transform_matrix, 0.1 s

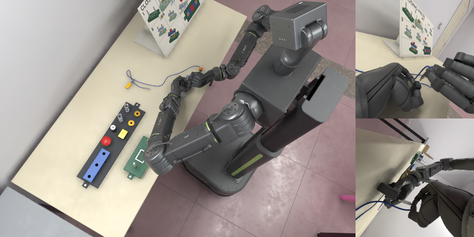R 361 40 88, 96 26 -14, -25 96 9, 0, tips 15 33 91, 16 44 92, 6 37 53, -8 36 47, -18 35 43. L 358 33 27, -35 -84 -41, -93 36 5, 7, tips 15 -25 91, 15 -50 93, 5 -38 52, -9 -36 47, -18 -35 43. Base. Camera 80 643 1292, 15 -32 -94, -79 -60 8
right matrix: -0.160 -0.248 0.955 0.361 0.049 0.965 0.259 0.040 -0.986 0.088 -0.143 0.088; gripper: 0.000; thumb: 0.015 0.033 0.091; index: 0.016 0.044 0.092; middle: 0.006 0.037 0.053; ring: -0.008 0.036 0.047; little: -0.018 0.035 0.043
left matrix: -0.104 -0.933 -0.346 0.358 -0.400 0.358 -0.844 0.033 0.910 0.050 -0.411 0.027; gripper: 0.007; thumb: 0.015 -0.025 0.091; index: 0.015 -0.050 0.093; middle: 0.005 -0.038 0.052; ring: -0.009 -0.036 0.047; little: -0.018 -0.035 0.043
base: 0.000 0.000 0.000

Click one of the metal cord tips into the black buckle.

right matrix: -0.163 -0.247 0.955 0.360 0.047 0.965 0.258 0.042 -0.986 0.087 -0.145 0.085; thumb: 0.015 0.040 0.087; index: 0.017 0.037 0.088; ring: -0.009 0.036 0.047
left matrix: -0.103 -0.932 -0.346 0.358 -0.400 0.358 -0.844 0.033 0.911 0.051 -0.410 0.027; gripper: 0.000; thumb: 0.017 -0.045 0.080; index: 0.019 -0.031 0.080; ring: -0.009 -0.036 0.046
